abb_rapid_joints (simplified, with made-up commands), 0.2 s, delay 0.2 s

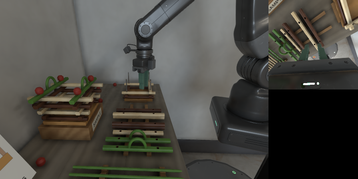R joints -17 30 99 0 51 28, 482 61 175, 0 -1 -100, -19 -98 1, 27. Torso joints 428. Base. Camera 331 597 397, 31 -86 -40, -94 -34 -1
MoveAbsJ [-17.2,30.2,99.1,-0.5,50.7,28.5], v10, fine, tool0;
g_MoveTo 26.9;
Set_torso [427.8];
Set_base [0.0,0.0,0.0];

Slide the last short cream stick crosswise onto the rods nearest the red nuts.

MoveAbsJ [-30.0,36.5,98.4,0.1,44.9,19.0], v300, fine, tool0;
Set_base [0.1,0.0,0.0];
